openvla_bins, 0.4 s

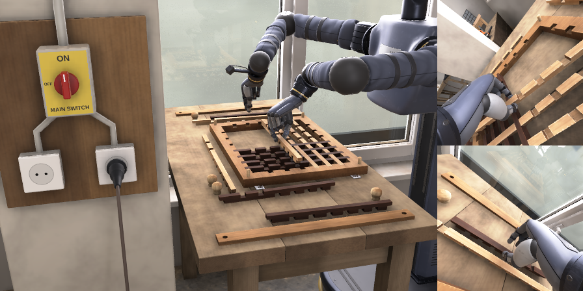R 110 -144 1826, 1 93 37, -19 -36 91, 10, tips 15 29 124, 15 65 126, 6 43 74, -10 40 66, -21 39 59. L 192 -25 1521, 4 98 21, 99 -6 10, 2, tips 16 -34 124, 16 -58 126, 7 -45 62, -10 -43 56, -22 -42 51. Base. Camera 587, -2 -93 -37

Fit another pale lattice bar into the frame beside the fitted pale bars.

128 128 128 128 128 128 27 128 128 128 128 128 128 128 128 128 128 128 128 128 128 128 128 129 128 125 113 122 2 128 128 128 128 128 128 128 128 128 128 128 128 128 128 128 128 128 128
